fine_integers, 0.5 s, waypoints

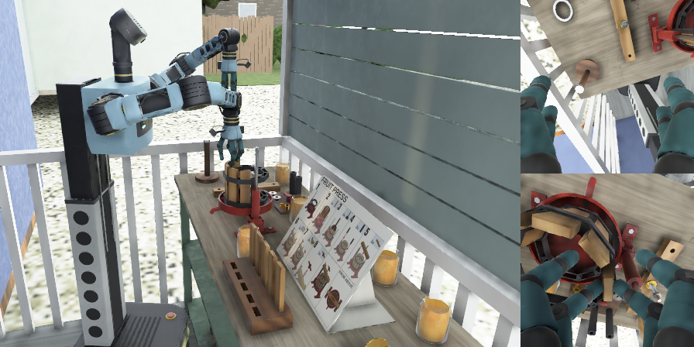R 421 59 229, 0 0 -100, -62 79 0, 57, tips 19 -37 131, 19 37 131, -19 13 130, -19 -11 129. L 386 338 437, 0 0 -100, 0 -100 0, 112, tips 19 66 131, 19 -66 131, -19 -66 131, -19 66 131. Base. Camera 573 -1519 742, -2 94 -34, 100 3 2
42063,5900,22856,10278,-29669,40,5737,1858,-3650,13117,1857,3707,13144,-1857,1314,12982,-1857,-1105,12939,38611,33773,43654,31383,22,11,11170,1857,6609,13105,1857,-6607,13105,-1857,-6607,13105,-1857,6612,13102,0,0,0

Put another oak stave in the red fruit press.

42029,5890,22202,10286,-29689,25,5748,1858,-3743,13116,1857,3792,13144,-1857,1456,12973,-1857,-1152,12935,38615,33784,43644,31392,22,3,11170,1857,6611,13104,1857,-6607,13105,-1857,-6607,13105,-1857,6615,13101,-6,-13,-2
